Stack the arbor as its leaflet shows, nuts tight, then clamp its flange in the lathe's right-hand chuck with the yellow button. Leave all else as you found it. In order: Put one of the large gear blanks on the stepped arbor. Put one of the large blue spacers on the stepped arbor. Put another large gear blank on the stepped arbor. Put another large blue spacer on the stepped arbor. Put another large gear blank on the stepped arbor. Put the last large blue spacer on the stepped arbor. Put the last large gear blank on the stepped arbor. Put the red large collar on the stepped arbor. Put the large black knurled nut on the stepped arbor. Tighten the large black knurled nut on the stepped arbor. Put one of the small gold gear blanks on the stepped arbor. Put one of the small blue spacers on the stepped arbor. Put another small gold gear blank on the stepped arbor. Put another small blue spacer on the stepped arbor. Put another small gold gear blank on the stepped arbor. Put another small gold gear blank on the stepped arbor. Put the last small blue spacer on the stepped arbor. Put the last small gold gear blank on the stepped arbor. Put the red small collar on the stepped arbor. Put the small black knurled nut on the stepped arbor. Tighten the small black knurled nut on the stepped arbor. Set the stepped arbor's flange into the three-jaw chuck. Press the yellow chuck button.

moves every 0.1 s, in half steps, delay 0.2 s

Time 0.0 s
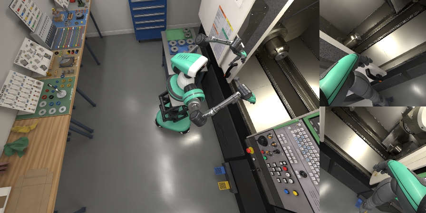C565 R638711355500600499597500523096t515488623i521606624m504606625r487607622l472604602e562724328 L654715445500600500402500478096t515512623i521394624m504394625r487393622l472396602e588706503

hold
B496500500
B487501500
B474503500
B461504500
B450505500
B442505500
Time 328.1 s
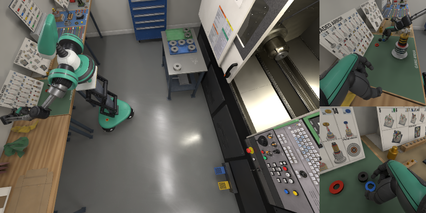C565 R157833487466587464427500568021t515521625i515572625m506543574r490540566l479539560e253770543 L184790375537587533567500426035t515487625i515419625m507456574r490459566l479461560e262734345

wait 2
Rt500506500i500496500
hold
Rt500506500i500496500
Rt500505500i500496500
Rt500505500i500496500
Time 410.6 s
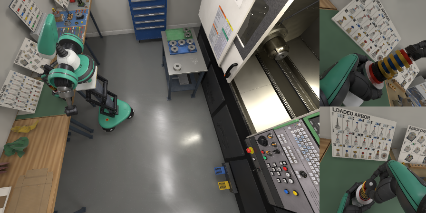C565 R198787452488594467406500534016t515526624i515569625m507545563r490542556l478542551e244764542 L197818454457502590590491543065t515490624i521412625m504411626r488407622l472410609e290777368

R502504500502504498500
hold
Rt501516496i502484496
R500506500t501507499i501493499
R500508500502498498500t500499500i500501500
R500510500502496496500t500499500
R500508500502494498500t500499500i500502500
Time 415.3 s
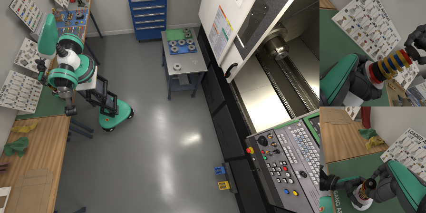C565 R198788452527594479435501424015t516527624i515570625m507544566r490540559l479540553e239744557 L197818454457502590590491543064t515490624i521412625m504411626r488407622l472409609e289777368

R506502501500606500500
R504504500502606500500
R504504499502592498500r500502499l500501499e479546413
R504502499502572498500
R502502498502542498500
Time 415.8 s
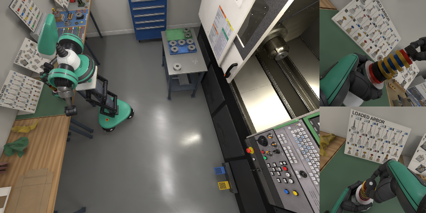C565 R198788452495594465401500513016t516526625i515569625m507545563r490541557l478541552e244760547 L197818454457502590590491543064t515490624i521412625m504411626r488407622l472409609e289777368

R502502500502518498500
hold
hold
R500504500502498500500t501512497i502490497
R498506500504496499500t500503500i500498500
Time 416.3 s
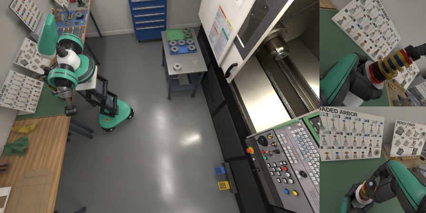C565 R198788452484594469411500546016t516526625i515569625m507545563r490543556l478542551e241764537 L197818454457502590590491543064t515490624i521412625m504411626r488407622l472409609e289777368

R498506500502496498500t500499500i500501500
R500504500502492498500t500499500i500502500 Lt504484499m499503499l503498499
R500502500500476500500t500499500i500502500
R498498500500454500500t500498500i500503500e503470553
R496498501500428500500t499495499i500504500m500499503r500499502l500499501
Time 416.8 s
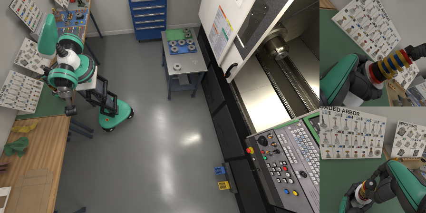C565 R198789452485594470410500544019t516523625i515570625m507545563r490543556l478542551e241764537 L197818454457502590590491543064t514490624i521412625m504411625r488407622l472409609e289777368

R496496503498408500500i500503500m500499506r500497503l501497503
R496496501498396500500t499498500r500498506l500499504
R496496500498394500500m500500506r500499504l500499503
R494494497498398500500m500500506r500500503l500499506
R492494497496402500500r500500502e471450506
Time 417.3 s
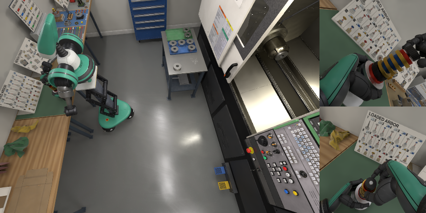C565 R198789452510595470404501471025t515519624i515574625m507544568r490540560l478540554e243753554 L197818454457502590590491543065t514490624i521412625m504410625r488407622l472409609e289777368

R493494495496404500500r500500502
R493494495496406500500r500500502
R495494493498402500500r500500502
R497494492498398500500r500500502
R499496490498396500500r500500502l501500500
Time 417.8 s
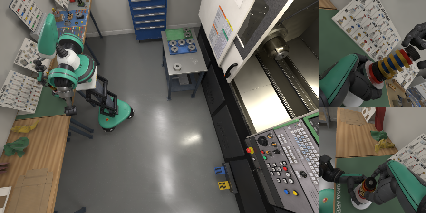C565 R197788452532594488460502409025t515519625i515574625m507544574r490540564l478539559e236743553 L197818454457502590590491543065t514490624i521412625m504410625r488407622l472409609e289777368

R501498490498394500500
R503498492500394500500e452478381
R505498493500394500500e459464380
R503496494502408500500
R502498496502428500500
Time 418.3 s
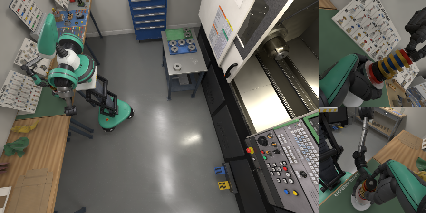C565 R197788452530594517549500413025t515519625i515575625m507544574r490540566l479539559e223742528 L197818454457502590590491543065t514490624i521412625m504410625r488407622l472409609e289777368

R502498498502454500500
hold
hold
hold
Rt500502500
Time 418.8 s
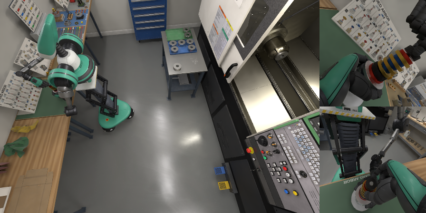C565 R197787452520594529582500443025t515519625i515575625m507544574r490540566l479539559e220737510 L197818454457502590590491543065t514490624i521412625m504410625r488407622l472409609e289777368

R502498496t500506500i500495500
R502498496498502502500
R502498496498504502500t500506500
R502498500500508500500t500502500i500495500
R500498500500524500500t500506498i500495499
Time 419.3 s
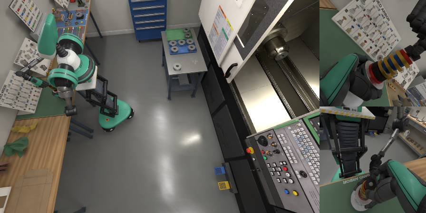C565 R197787451519594528582500442019t515524625i515571625m507544574r490540566l479539559e219737510 L197818454457502590590491543065t514490624i521412625m504410625r488407622l472409609e289777368

R498500502500546500500t501513496i501489497m500500497r500500497l500500498
R498502504500572500500t502519495i502484496l501500497e514516584
R497500506500592500500m500500497r500500497
R497500508498602500500i502485496m500500497r500500497l501501497
R499500508498606500500m500500497r500500497
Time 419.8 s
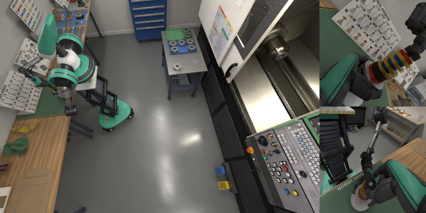C565 R197787451528594519554501416016t514525624i515569625m507544571r490540563l479539557e221740520 L197818454457502590590491543065t514490624i521412625m504410625r488407622l472409609e289777368

R501500508498606500500t503517496i502484496m500500497l500500498e552502615
R501500506498604500500m500500497r500500497l500500498
R503500506498600500500 Lt505483499m500503500r499502499l502498499
R505500505498598500500m500500497r500501497l500501498e549504561
R508502503500596498500e552540533
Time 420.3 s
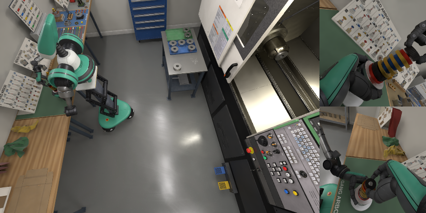C565 R197787452533594492473501404016t515526624i515569625m507544567r490540560l479539554e232742549 L197818454457502590590491543065t514490624i521412625m504410625r488407622l472409609e289777368

R508502501500598498500m500500497l500501498e551566508 Lr500504500
R506502501500602500500e538568487
R506502499500604500500m500501498r499501499l500501499
R506502499500606500500
R504502497502606500500
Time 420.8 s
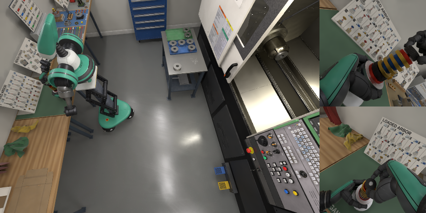C565 R198788452511594468406500467015t514526624i515570625m507544563r490541557l479541551e244751557 L197818454457502590590491543064t514490624i521412625m504410625r487407621l472409609e289777368

R504502497502592500500i502483495r500502499e487554408
R504502497502572498500
R502502498502544498500
hold
hold
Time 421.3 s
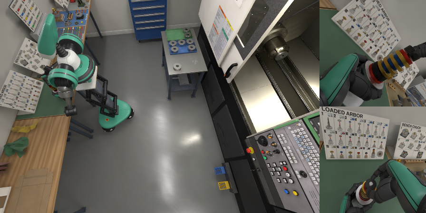C565 R198788452485594468409500543016t514526624i515569625m507545562r490543556l478541551e244765539 L197818454457502590590491543064t514490624i521412625m504410625r487407621l472409609e289777368

R500504500504500499500t503515496i502486497
R498506498504498499500t501507499i501494499
R498506498502496498500t499500500i500501500
R500504500500492498500t499499500
R500504500500476498500t500499500i500502500
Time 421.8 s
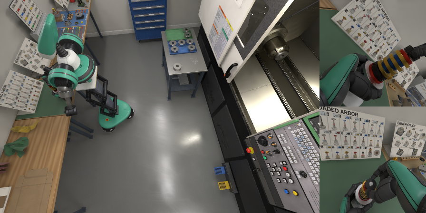C565 R198788452484594470411499545017t515525625i515569625m507545562r490543556l478541551e243766535 L197818454457502590590491543064t514490624i521412625m504410625r487407621l472409609e289777368

R498502500500456500500t500498500i500502500
R496500501500428500500t500496500i500504500
R496498501500408500500t500494500m500499505r500498504l500499502e505440587
R496496501500398500500t500496500i500502500m500499506r500499503l500498505
R494496501498396500500m499501507r500498507l500499504
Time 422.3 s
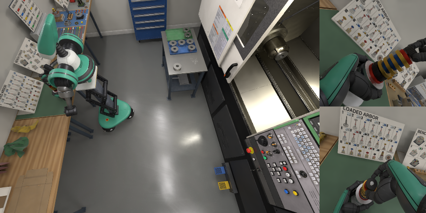C565 R198789451495594468401501516021t514522625i514573625m507545562r490543556l478541551e244762545 L197818454457502590590491543064t514490624i521412625m504410625r487407621l472409609e289777368

R492496499498396500500t501500500m499500506r500500504
R492494497496398500500m500500505r500500504l501500502
R492494497496400500500m500500502r500500502
R495496495496402500500m500500502r500500502l500500502
R497498494498398500500l500500502
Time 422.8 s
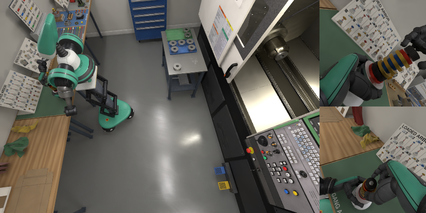C565 R198789452526594479433502426026t515519625i515575625m506544572r490542563l478540556e241748556 L197818454457502590590491543064t514490624i521412625m504410625r487407621l472409608e289777368

R499498492498396500500r500500502
R499496490498394498500m500500501r500499501
R501498490500394498500r500499501l500500501
R503498492500394500500m500500501
R505498493500396500500
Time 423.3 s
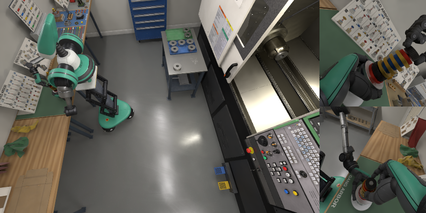C565 R197788452534594507518501402026t515519625i515575625m506544573r490541565l478540559e229747538 L197818454457502590590491543064t514490624i521412625m504410625r487407621l472409608e289777368

R505496495500412500500l501499501
R504498497502432500500e481462427
R502498500502460502500
R500498500502484502500
hold
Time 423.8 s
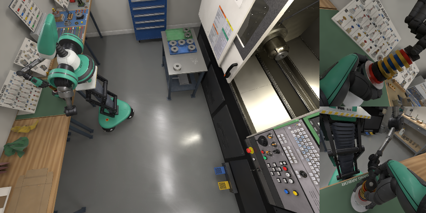C565 R198788451521594528580500440026t515519625i515575625m506544574r490540566l479539560e221740511 L197818454457502590590491543064t514490624i521412625m504410625r487407621l472409608e289777368

hold
R500498500500502500500t500506500i501496500
R500496500500504502500i501495500e495490507
R500496500500504502500t500506500i500495500e495486509
R500498500500508500500t500505500i500496500e497488512
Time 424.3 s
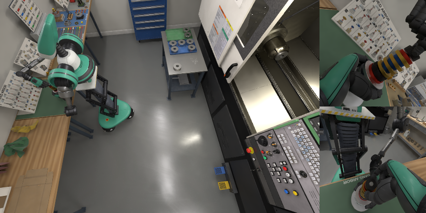C565 R197787451520594529582500442022t515521625i515573625m506544574r490540566l479539560e220738509 L197818454457502590590491543064t514490624i521412625m504410625r487407621l472409608e289777368

R500500500500524500500t500503499i500498499e500500528
R498500502500544500500t500509497i501492498m500500498r500500498l500501498
R498502504498572500500t501516495i501486496m500500497r500500497l500500497
R497502506498592500500t503517495i502484496l501500497
R497500508500602500500m500500497r500500497l501500497
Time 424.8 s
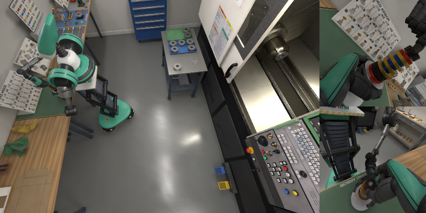C565 R197787451524594525571501429017t514525624i515570625m506544574r490540566l479539560e220737516 L197818454457502590590491543064t514490624i521412625m504410625r487407621l472409608e289777368

R499500508500606500500m500500497r500500497
R501500506498606500500m500500497l500500498
R501500506498604500500t502515496m500500497r500500497l500500498
R503500504498602500500
R506500503500600500500m500500497r500501497l500501498e555522557
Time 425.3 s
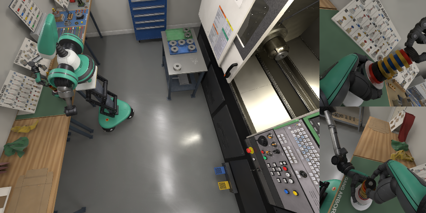C565 R197788452534594495482501402015t515526624i516570625m506544568r490540561l479539555e229742544 L197818454457502590590491543064t514490624i521412625m504410625r487407621l472409608e289777368

R508502503500600500500e563560530
R508502503500604498500t503516496m500500497l500501498e554570507
R506502501500606498500r499501498
R506502499500606500500
R506502499500606500500t504515496m500501499l500501499
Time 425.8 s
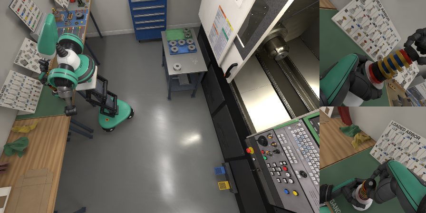C565 R198788452516594470411501454015t514527624i516570625m506544565r490541558l479540552e243750557 L197818454457502590590491543064t514490624i521412625m504410625r487407621l472409608e289777368

R504504497502604500500 L498500498
R502504496502588498500m500501499r500502499
R502502496502568498500e490534422
R502504498502540498500
R500502498
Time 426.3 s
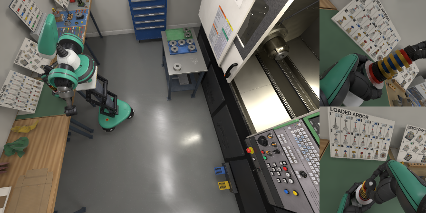C565 R198788452489594467405500530016t515526624i516569625m506545563r490542556l478541551e245765541 L197818454457502590590491543064t514490624i521411625m504410625r487407621l472409608e289777368

hold
hold
R498504498504498499500t502509498i500492498
R496506498504496497500t500501500i500499500
R496506498502496496500t500499500i500501500
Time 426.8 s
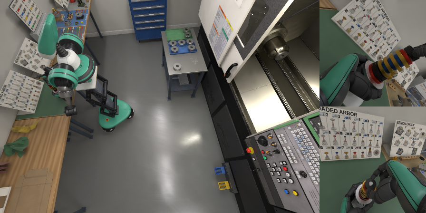C565 R198788452483594469412500547016t515526624i516569625m506545563r490543556l478542551e244767535 L197818454457502590590491543064t514490624i521412625m504410625r487407621l472409608e289777368

R498506500500492498500t500499500i501502500
R498504502500476500500t500499500i500502500
R498500502500456500500t500498500i500502500
R496498501500430500500
R494498501500408498500i500499500
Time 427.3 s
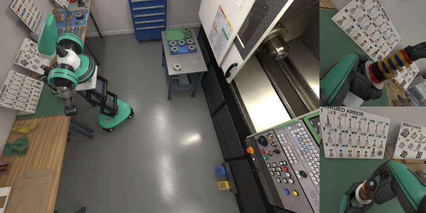C565 R198789451489594469406500535020t515523624i516572625m506545563r490543556l478542551e244766537 L197818454457502590590491543064t515490624i521412625m504410625r487407621l472409608e289777368

R494498501498396498500t500498500i500500501m500499504r500499502l500499502e498434580
R494496501498394500500i500501500m500498507r500498506l501498505
R492496501496396500500t501498500m500498508r500498504l500499504
R492494497496400500500m500500506r500497504
R491494495496400500500i499501500m500501504r500498503l500500502
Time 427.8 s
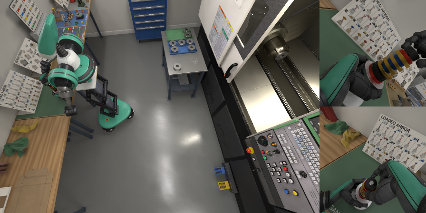C565 R198789452514595471407502463022t514521624i516572625m506544566r490542558l478540553e244754555 L197818454457502590590491543064t515490624i521412625m504410625r487407621l472409608e289777368

R493496493496400500500m500501503r500498503
R495496493498398498500r500500502
R499498492498396498500r500500502l500500502
R499498492498394498500m500500501
R501498492498394498500
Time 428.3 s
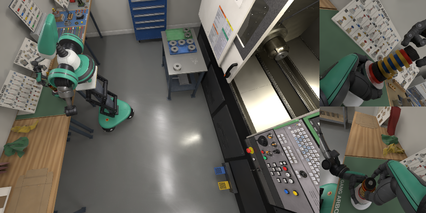C565 R197789452533594492471502404024t515520624i515574625m506544573r490539563l478540557e234748547 L197818454457502590590491543064t515490624i521412625m504410625r487407621l472409608e289777368

R503496492498394500500r500501501l501500501
R505498493500396500500r500501501
R505498493500410500500r500501501e473458398
R503498494502432500500l500499501e479452425
R500498500502460500500
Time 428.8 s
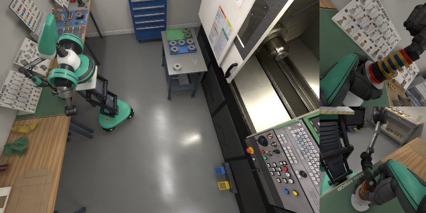C565 R197788451527594523566500425024t515520624i515574625m506544574r490540565l479540559e222744519 L197818454457502590590491543064t515490624i521412625m504410625r487407621l472409608e289777368

hold
hold
hold
R500498498500502502500t500501500i500499500
R500496498498504504500t500504500i500496500
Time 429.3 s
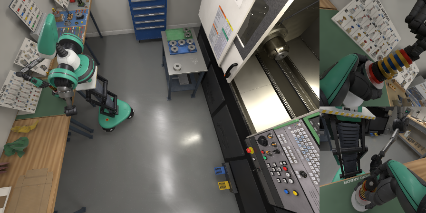C565 R197788451520593529582500443024t515520624i515574625m506544574r490540566l478539560e220738509 L197818454457502590590491543064t515490624i521412625m504410625r487407621l472409608e289777368

hold
R500498500500506500500t500504500i500496500
R500500500500524500500t500503500i500496500
R498500502500546500500i500496500
R497502506500572500500i501498500e513516586
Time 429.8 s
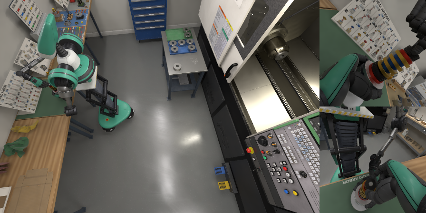C565 R197787451520594528580501440019t515523624i515571625m506544574r490540566l478539560e220738510 L197818454457502590590491543064t515490624i521412625m504410625r487407621l472409608e289777368

R497502508498592500500t501508498i501492498m500500498r500500498l501501498 Lt503483499m499503500r500505501
R497500508498602500500t502515496i502485496m500500497r500500497
R497500508498606500500t502516496i502484495l501500497
R499500508498606500500i502483495m500500497r500500497l501500497e552502615 Lr500503500
R501500506498606500500m500500497r500500497
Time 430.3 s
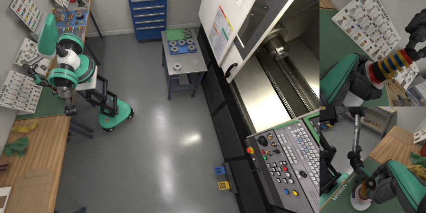C565 R197788451532594511529501404016t515525624i516570625m506544573r490540564l479540558e225743532 L197818454457502590590491543064t514490624i521412625m504410625r487408621l472409608e289777368

R503500506498604500500m500500497l500500498
R505500505498600500500t502515496m500500497r500500497l500500498e555518559
R508500503498600500500e561556530
R506500503498604500500i502484496m500500497r500501497l500501498e554568507
R506500501498606500500
